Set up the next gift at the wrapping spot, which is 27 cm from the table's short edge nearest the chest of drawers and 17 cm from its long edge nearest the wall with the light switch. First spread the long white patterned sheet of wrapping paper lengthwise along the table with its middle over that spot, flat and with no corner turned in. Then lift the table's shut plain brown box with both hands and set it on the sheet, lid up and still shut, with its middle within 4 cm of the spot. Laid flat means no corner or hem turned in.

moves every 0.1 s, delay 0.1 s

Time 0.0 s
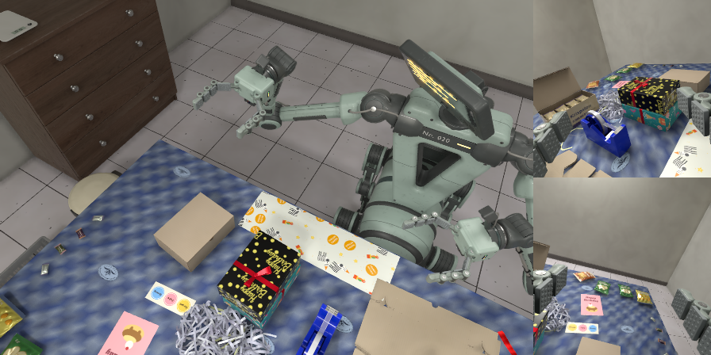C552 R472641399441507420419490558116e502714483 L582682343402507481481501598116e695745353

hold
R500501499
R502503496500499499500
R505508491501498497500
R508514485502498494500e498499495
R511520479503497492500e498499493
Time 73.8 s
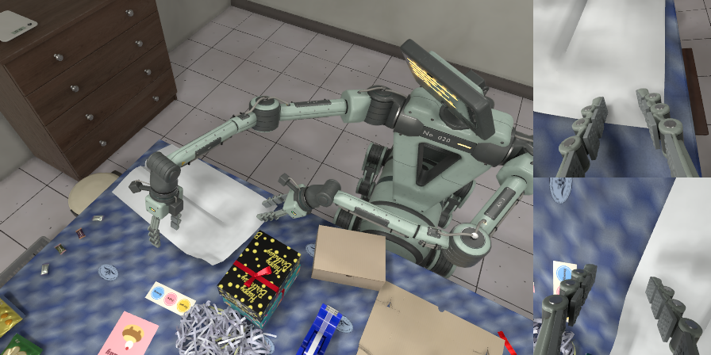C552 R432721375483598487549520585062e498677444 L500740404433571522531500595040e617693353

R483504543505501501500
R482503544505501501500
R482504545506501500500
R482504545506502500500
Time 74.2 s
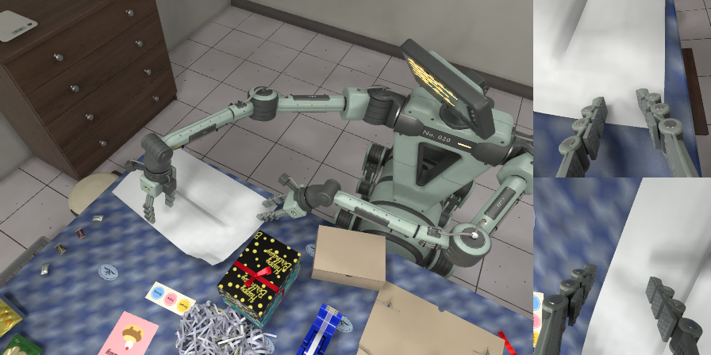C552 R424722393482598494550515586062e496677454 L500740404433571522531500595040e617693353

R482504544505502500500
R482503545505501501500
R483503544506501501500
R482504544506502501500
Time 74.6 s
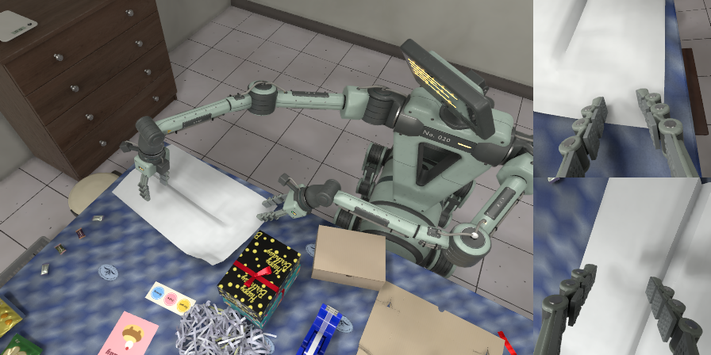C552 R416722413481598502551508585062e495677460 L500740404433571522531500595040e617693353

R482504543505501500500
R483504543505501500500
R485503538505501501500
R488502529504501501500
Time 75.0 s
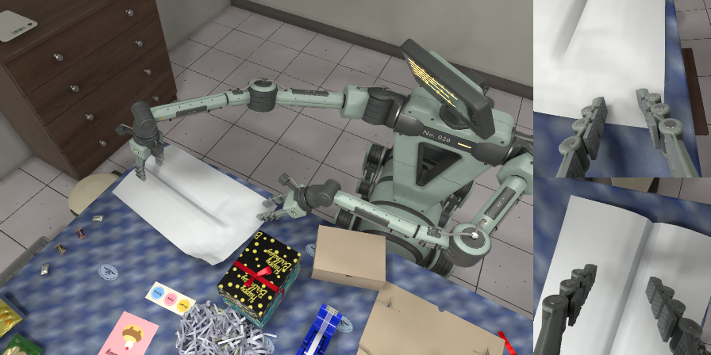C552 R408723432480598510553502585062e495677464 L500740404433571522531500595040e617693353

R492502518503501500500
R496502508
hold
hold
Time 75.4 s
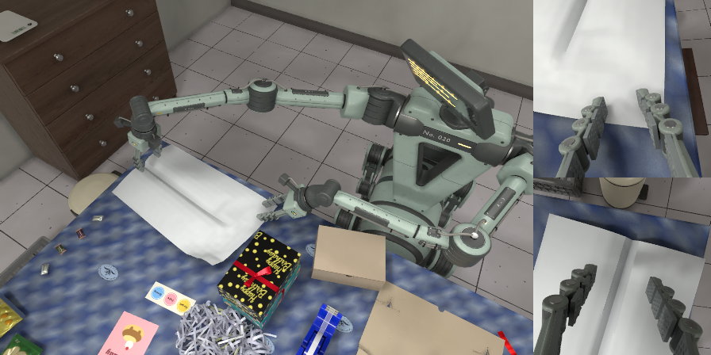C552 R406724439480597513554500584062e495677463 L500740404433571522531500595040e617693353

hold
hold
R499509500500501501500
R500516501500502501500
R501523502501503501500
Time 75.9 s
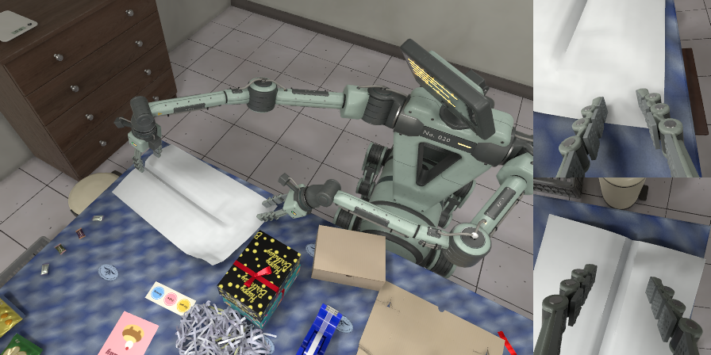C552 R406725439479597513554500584062e495678464 L500740404433571522531500595040e617693353

R501525501501504501522
R500523501
R499519501
R499516500
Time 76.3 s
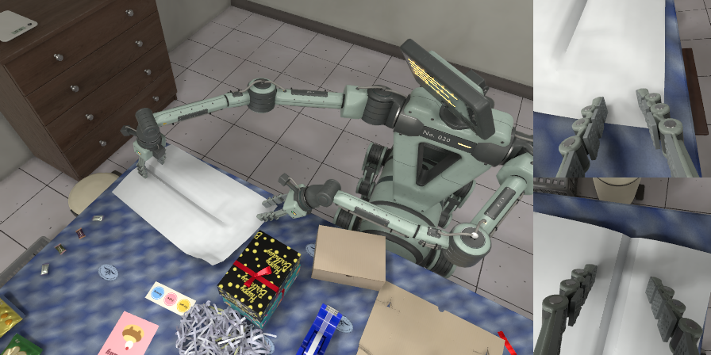C552 R406734440478596516558500581062e495682468 L500740404433571522531500595040e617693353

R499514500500500500530
R499513500
R499513501500500500513
R498511500
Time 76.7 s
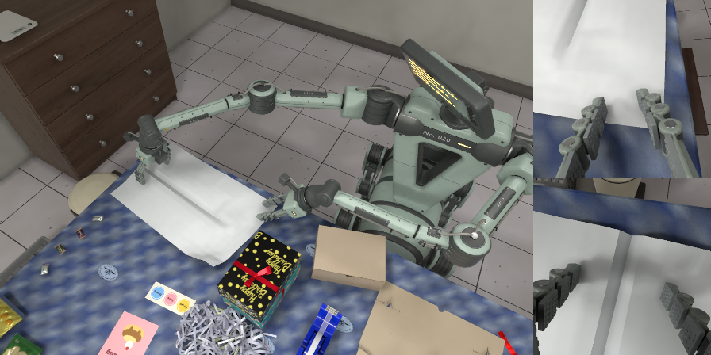C552 R406740440478596516558500581096e495684469 L500740404433571522531500595040e617693353

R499508500
R499506500
R499505500
hold
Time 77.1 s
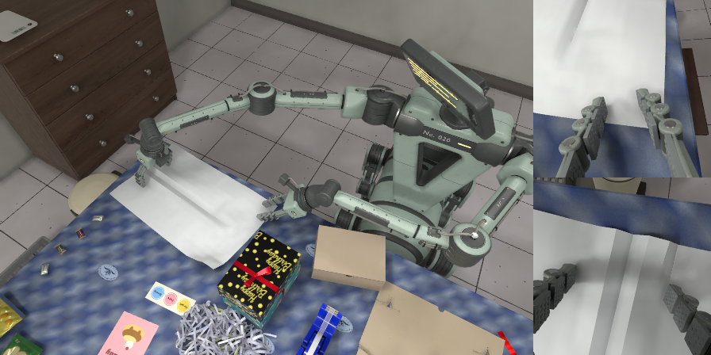C552 R406743440478596515558500581102e495685469 L500740404433571522531500595040e617693353

R499505500
hold
hold
R499502500
hold
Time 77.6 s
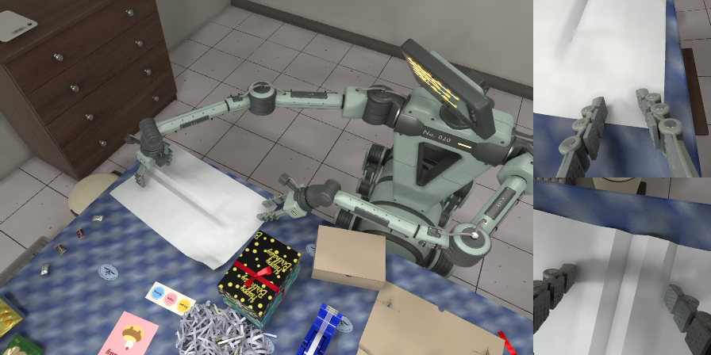C552 R406743440478596515558500582102e495685469 L500740404433571522531500595040e617693353

R499503500
hold
R499502500
hold
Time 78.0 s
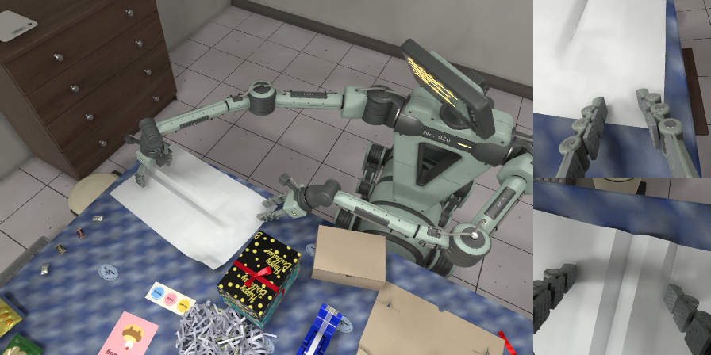C552 R406743440478596515558500581102e495685469 L500740404433571522531500595040e617693353

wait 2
R499502500500500500505
R499504500
R499506500
hold
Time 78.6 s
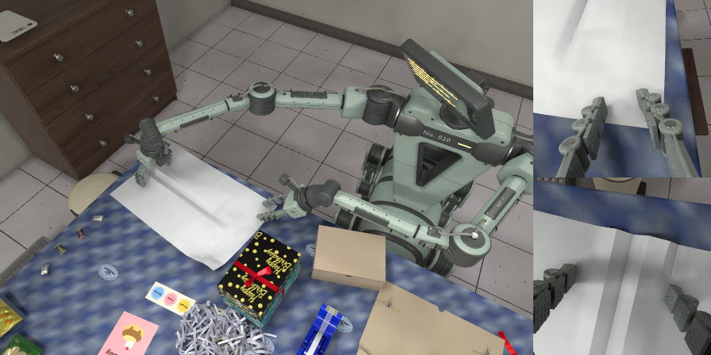C552 R406743440478596515558500581103e495685469 L500740404433571522531500595040e617693353

hold
R499504500 L500508499
R498505500500500499505 L500506498499499498503
L501501498
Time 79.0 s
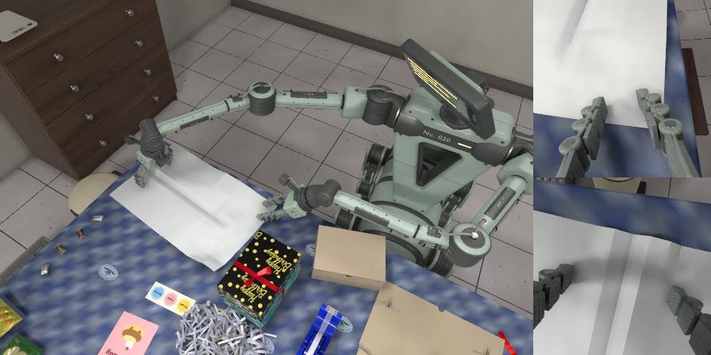C552 R406743440478596515558500581108e495685469 L500740404433571522531500595040e617693353

R499504499 L503495497500500499508
R499504500500500501497 L507488496500500499500
L512485494
R497504497500499501500 L515485492
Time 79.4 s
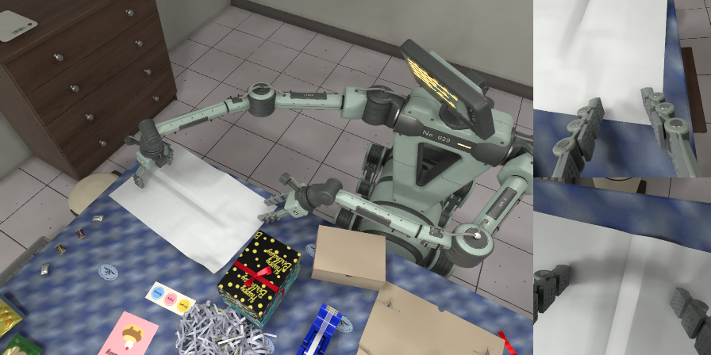C552 R406744440479596515558500581113e495685468 L502737403434572521530500595048e619691352

R495504493501498501490 L516486491
R494504489501496502500 L514488493
R493505488501496503505 L510491495
R492507487501496503508 L504496497
